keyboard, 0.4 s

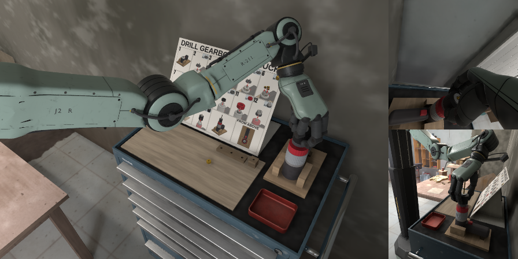R 262 530 551, 0 100 0, 37 0 -93, 35, tips 20 29 148, 31 83 150, 8 83 150, -14 48 78. Base. Camera 711, -3 67 74, 100 5 0

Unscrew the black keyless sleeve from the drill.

> q19 x16 thumb 0 2 -1 index -1 -2 -1 middle 0 -2 -1 ring 0 0 -3
